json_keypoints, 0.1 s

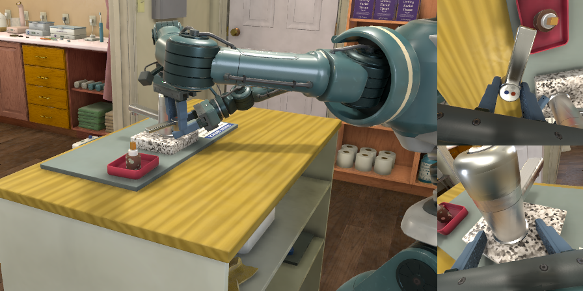R 600 266 57, 40 81 -43, 89 -45 0, 81. L 452 355 125, 1 -13 -99, 100 2 0, 32. Base. Camera -461 952 442, 74 -59 -32, -61 -79 3
{"right": {"points": [551.9, 169.5, 108.5, 555.4, 288.8, 56.5, 645.6, 243.4, 56.6]}, "left": {"points": [451.5, 370.8, 244.1, 478.5, 355.9, 125.2, 426.2, 354.6, 125.0]}, "base": [0.0, 0.0, 0.000]}

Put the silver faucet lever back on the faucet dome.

{"right": {"points": [550.9, 170.5, 98.9, 553.0, 288.4, 43.7, 643.6, 243.7, 44.1]}, "left": {"points": [485.4, 350.3, 284.9, 493.3, 339.4, 165.2, 473.7, 343.8, 165.2]}, "base": [-0.1, 0.1, 0.000]}
